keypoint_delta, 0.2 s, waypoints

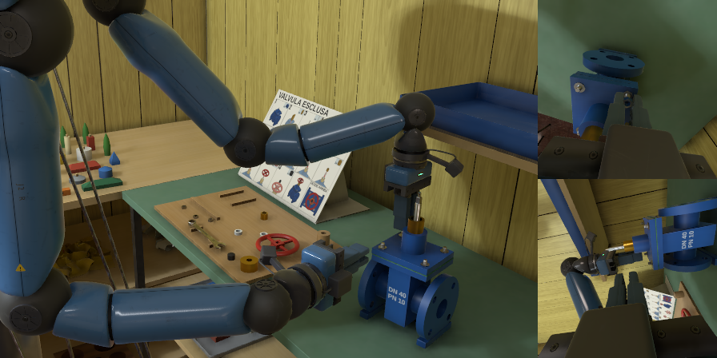R 161 496 920, 69 0 72, 0 100 0, 7. L 280 524 1110, 1 100 -4, 69 2 72, 12. Base. Camera 1497, 1 37 93, 100 -2 0

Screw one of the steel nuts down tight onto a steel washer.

R500500500500495500500504500 L501503499497501496503501503
